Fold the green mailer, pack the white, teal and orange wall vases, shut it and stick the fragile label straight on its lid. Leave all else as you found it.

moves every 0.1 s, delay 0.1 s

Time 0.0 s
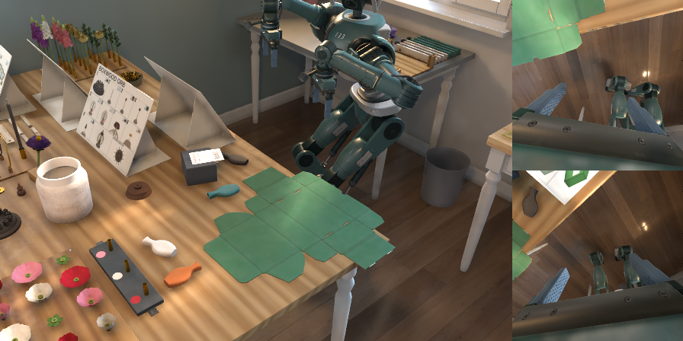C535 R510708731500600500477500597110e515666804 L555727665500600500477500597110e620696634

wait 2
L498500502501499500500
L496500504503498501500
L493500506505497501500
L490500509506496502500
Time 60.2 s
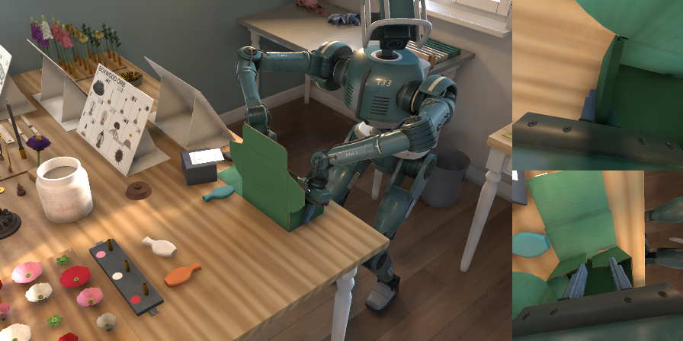C535 R502759618510599508578487561040e490690687 L534777568475595479437501578009e608688555

R501494504499485500500 L507502494
R502499505499482500500e500495503 L516503486
R503500506498481500500e499497506 L522503480
R505499507498481500500e499499507 L529503474e537508484
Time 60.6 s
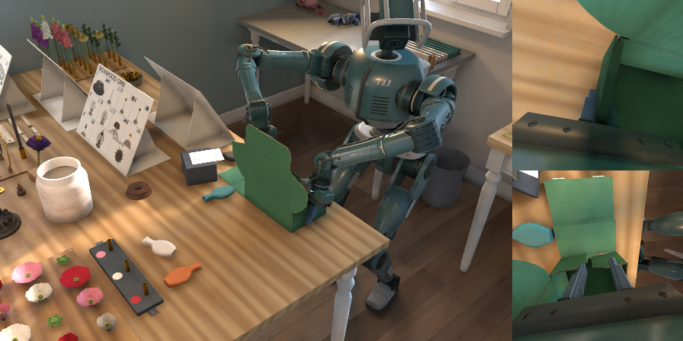C535 R502755620508599508566489575040e490688689 L537777566474594479437500578009e612687553

R505499508499481500500 L533503471e544509484
R506499507499481501500 L535503470e545510487
R506499508498481501500 L534503470499500501500e545511490
R504499507498481500500 L531503472
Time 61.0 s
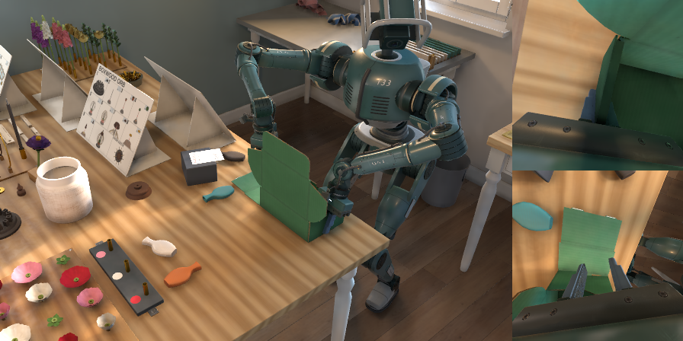C535 R505755623505600507541491591040e489687691 L550777554474594479437500578009e628690547

R503499507499481500500 L527503476
R503500506499482500500 L519503483
R502499505498481500500 L512504488
R500499503498481500500 L506506494e510509499
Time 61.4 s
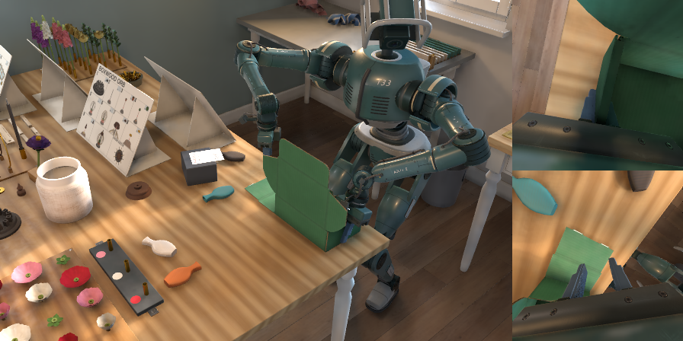C535 R506754626503600506511494599040e489687696 L562777544474594479437500578009e643692545

R500499502499481500500 L503508497499501501500e506512499
R500500502499481500500 L502510498e505510499
R499501503498481500500 L502512498
R500504503498482500500 L502512498
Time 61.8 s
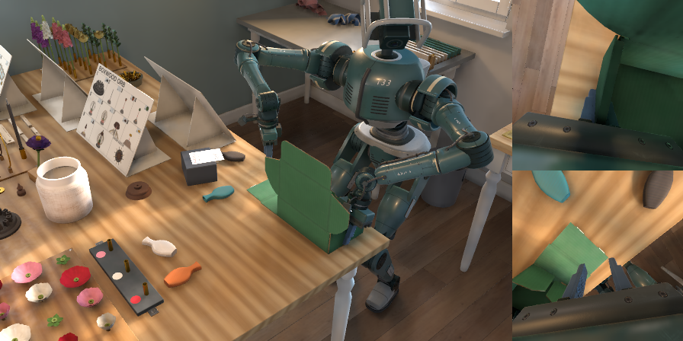C535 R506753627502600504485496599040e489687697 L563777543475595480437500578009e644694545

R500508503499482501500
R497515500499481501500
R493521497499481500500
R488527493499482500500
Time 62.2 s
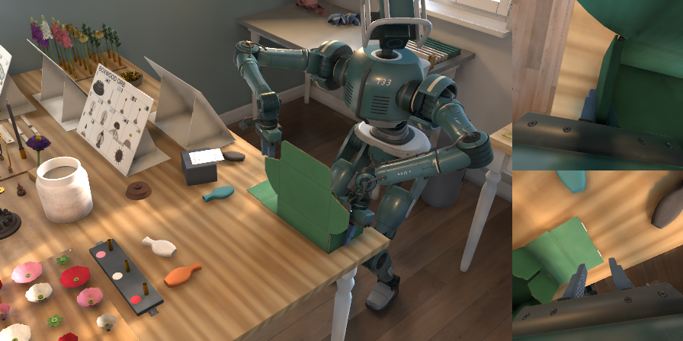C535 R506757629500600502458498591040e488690699 L563777543475595480438500578009e644694545

R486530491499484500500
R490521492499490500500e500508494
R495509496499495500500e500502499
Re500499501
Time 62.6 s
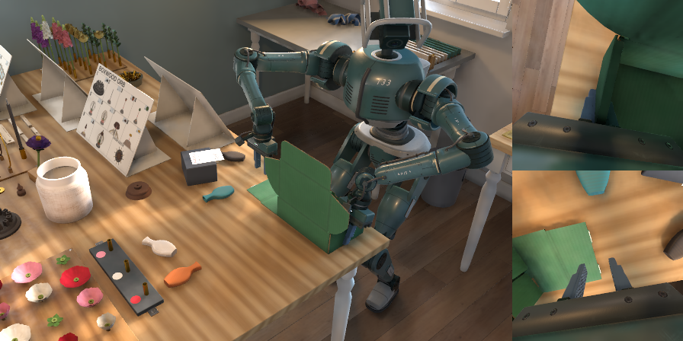C535 R501768626500600500438500579040e488695697 L563777543475595480438500578009e644695545

hold
hold
hold
R499504499500500500460
R498508500
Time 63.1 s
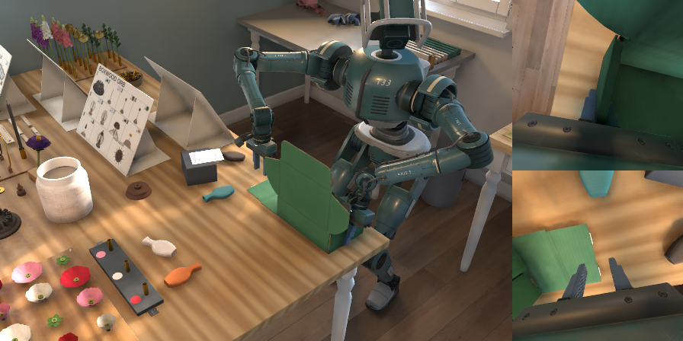C535 R501768626500600500437500578040e488695697 L563777543475595480438500578009e644695545

R498510500
R498509500
R498509500
R498510500
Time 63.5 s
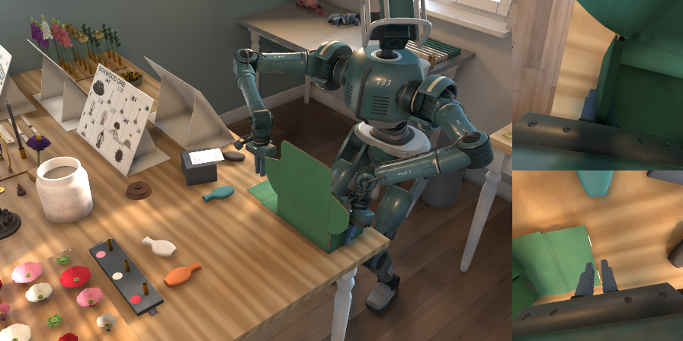C535 R500771626500600500437500578009e487697697 L563777543475595480438500578009e644695545

R498510500
R498509500
R498509500
R498510500
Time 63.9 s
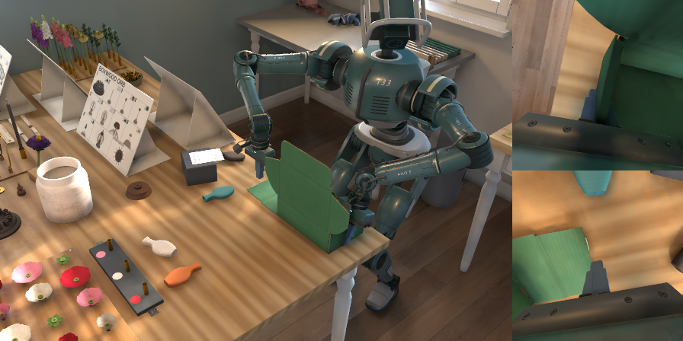C535 R499775627500600500437500578000e487698697 L563777543475595480438500578009e644695545

R499513499
R500515498
R502510497
R504506495
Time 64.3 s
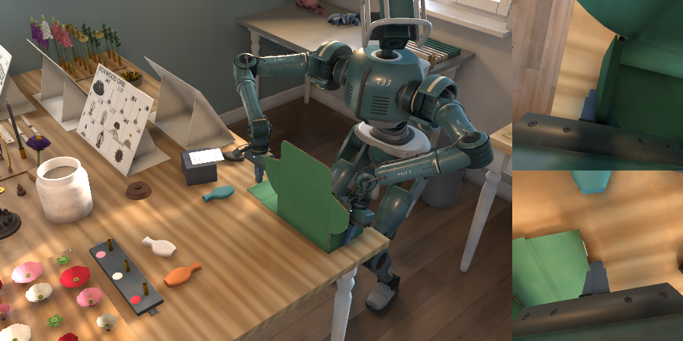C535 R499780627500600500437500578000e487701696 L563777543475595480438500578009e644695545

R505506494
R507505492
R505502494497500498500
R504498495494500495500
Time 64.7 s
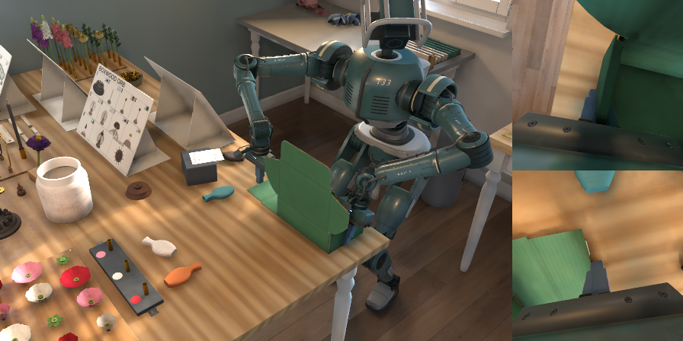C535 R499780626499600501438499578000e488701695 L563777543475595480438500578009e644695545

R504493495490499491500
R504489495486499488500
R504486495484500487500
R505485495485500488500
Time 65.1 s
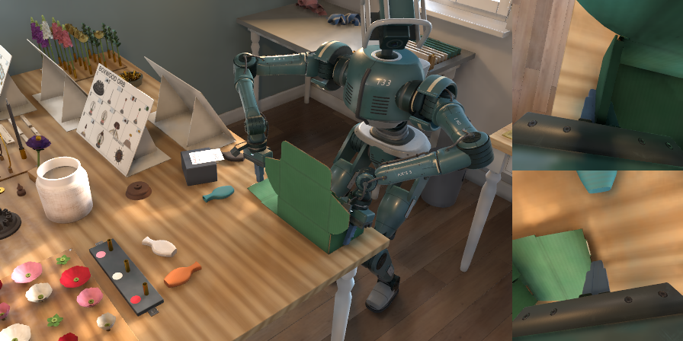C535 R500777625510599488438515577000e487702703 L563777543475595480438500578009e645695545

R505483494485500488500
R506484493485499487500e502503521
R507484491485499487500
R509483489485500488500
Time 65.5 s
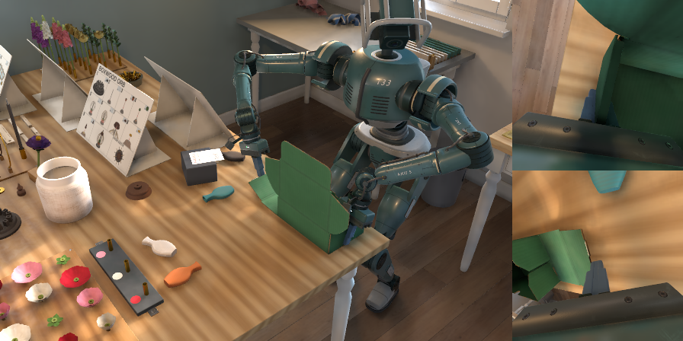C535 R501771624527590467443543571000e488704714 L563777543475595480438500578009e644694545

R511484486485500488500
R513484483486500488500
R516485479488500490500
R516489480491500492500
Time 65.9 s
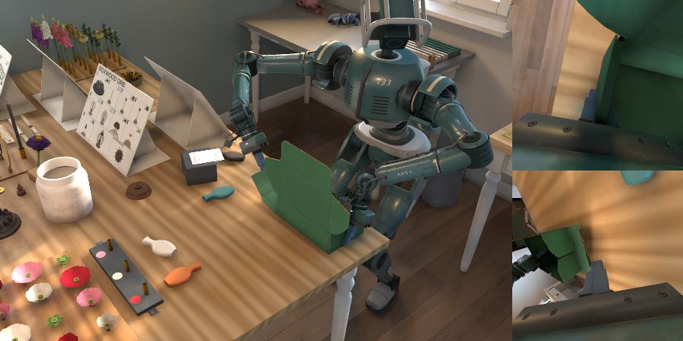C535 R506764618541575449453566559000e489708719 L563777543475595480438500578009e645694545

R499497500
R480506523500500501500
R473519531503500503500
R478531525504500503500
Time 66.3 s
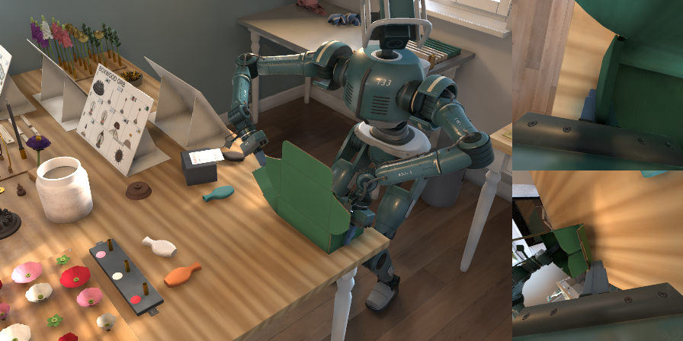C535 R505762619545569443457572554000e490710723 L563777543475595481438499578009e645695545

R487538513e502508503
R496536502e500509495
R506523492498500498500
R510507487496500496500
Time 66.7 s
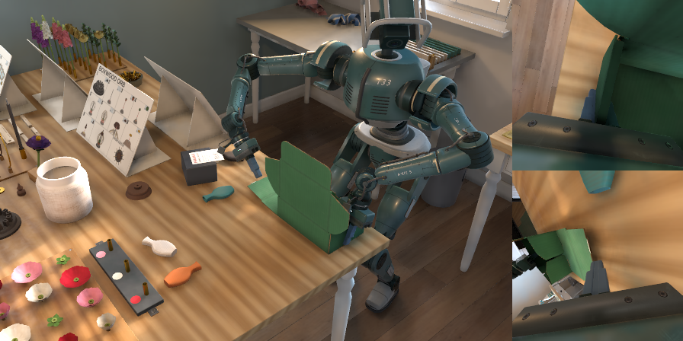C535 R500777625544571446455570556000e491715724 L563777543475595480438500578009e644694545

R510490487494500495500
R509477487492500494500
R512472484492500494500
R515476481495500495500
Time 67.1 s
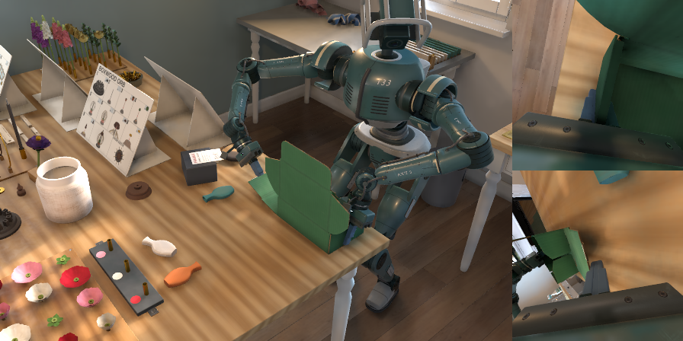C535 R504773621549563440460578549000e491716723 L563777543475595480438500578009e644694545

R516493481499500498500
R513512484502500502500
R514526486505499504500e496500478
R514530485507499505500e496500475
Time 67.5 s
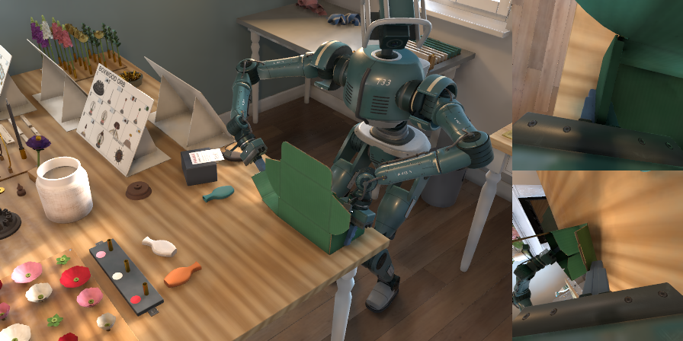C535 R508769615549560437462580547000e490716720 L563777543476595479437501578009e645694545

R504518492505501504500
R502503496
R504485494501500501500
R507475492
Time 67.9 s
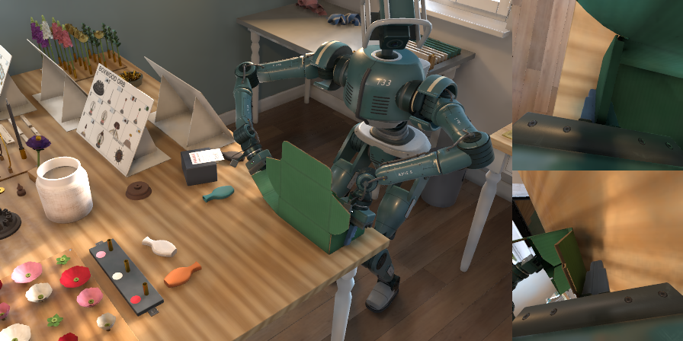C535 R512776610547566442459575552000e489716713 L563777543475595480438501579009e645694545

R505480493
R502491496
hold
hold
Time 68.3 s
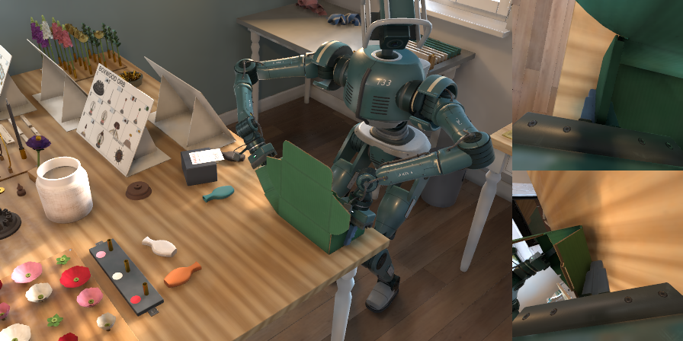C535 R514768608546567442458574552000e488712712 L563777543475595481438500579009e645695545

hold
R505499495498500498540
R511498491497501497540
R512499489497501497540
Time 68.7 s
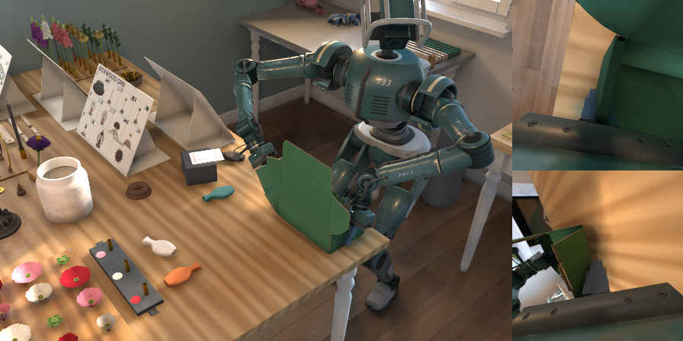C535 R514768607547566441459575551000e488713712 L563777543475595480438500579009e645694545

R510498489497500497540
R508497489498500498540
R508496489499500499537
R509492489501500501500
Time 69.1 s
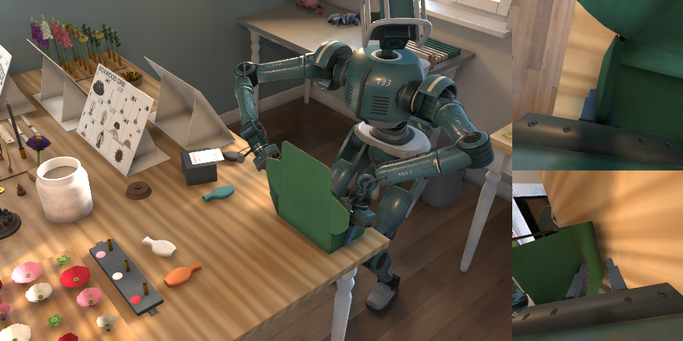C535 R519766603549562438462579548036e488715709 L563777543475595480438501579009e645694545

R509488488
R510483485502499501500
R512484483503500502500
R516490479506500505500e500478469
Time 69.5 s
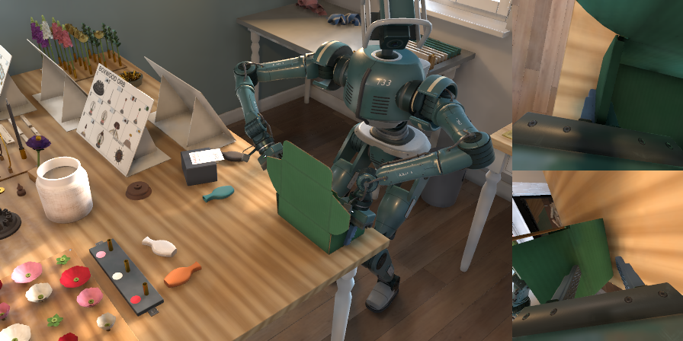C535 R523761598548563439461577550064e488711704 L563777543475595481439500579009e645695545

R518497477509500507500e503473459
R516502480512500509500e506475459
R513508485514499511500e510477458
R508514490515499512500
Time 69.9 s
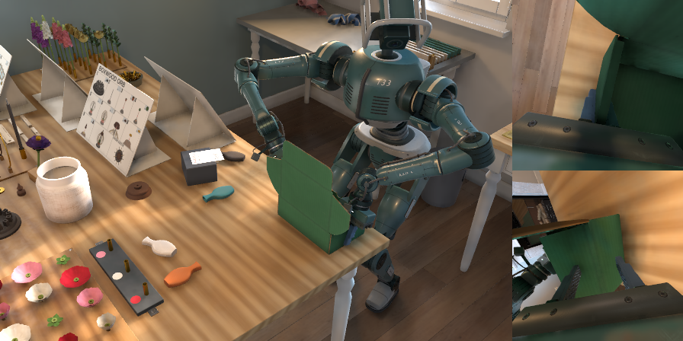C535 R529758589541575448454567559064e489701689 L563777543475595480438500579009e645695545

R503518494515500512500
R500520496514501513500
R498521497513501513500
R496520499513501512500
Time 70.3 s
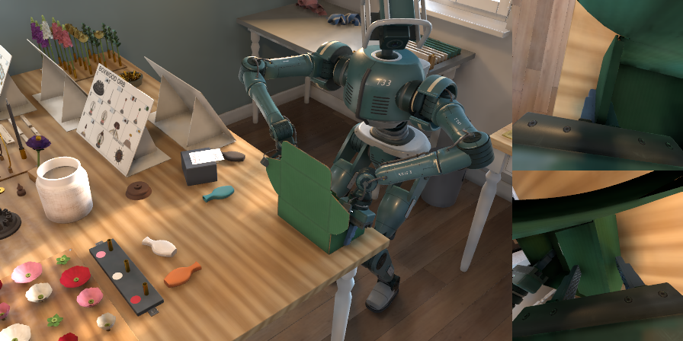C535 R532765586526590466444543571064e494694673 L563777543475595480438501579009e645695545

R494519501512501512500
R492516504512501512500
R489514506512500513500
R488512506511500512500
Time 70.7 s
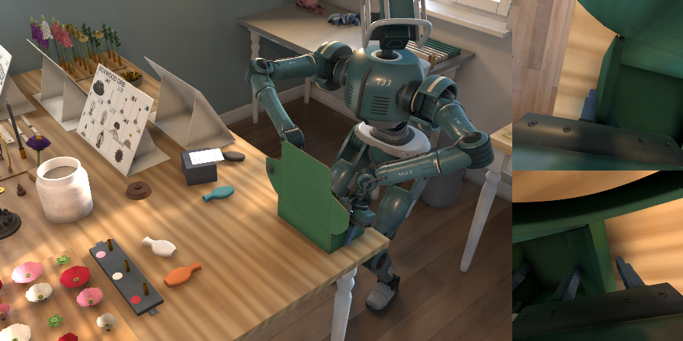C535 R530772587509598483439519577064e501691662 L563777543475595480438501579009e645695545

R490509506509500510500
R494505503505500506500
R497502501502500503500
hold
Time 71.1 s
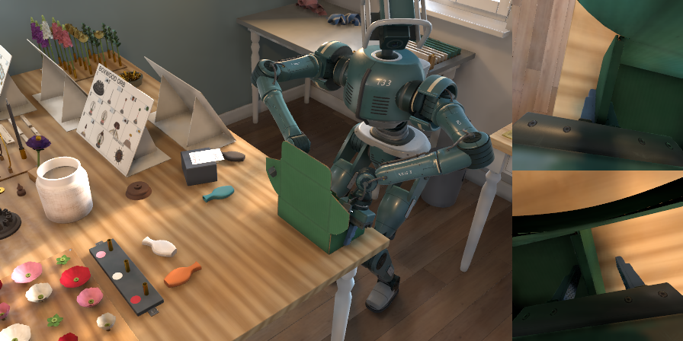C535 R526775590495600495438501578064e505690656 L563777543475595480438501579009e645695545

R499501499
R500501499500500500460
R501501498500500501460
R502501497499500502460
R502502496498500502500
